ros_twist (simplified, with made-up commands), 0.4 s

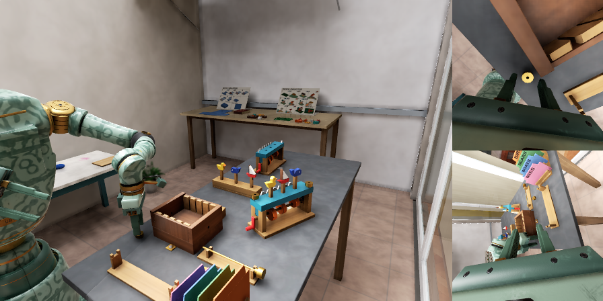R 543 -33 238, 59 65 -49, 2 -61 -79, 36. L 522 209 40, -1 -1 -100, 67 -74 0, 44. Base. Camera 1146 -210 503, -53 79 -31, 84 55 -4

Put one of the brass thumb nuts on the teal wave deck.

right_twist: {linear: {x: 0.000, y: 0.000, z: 0.000}, angular: {x: 0.00, y: 0.00, z: 0.00}}
right_gripper: {position: 0.036}
left_twist: {linear: {x: 0.002, y: 0.000, z: -0.052}, angular: {x: 0.00, y: 0.00, z: 0.00}}
left_gripper: {position: 0.044}
cmd_vel: {linear: {x: 0.000, y: 0.000}, angular: {z: 0.000}}
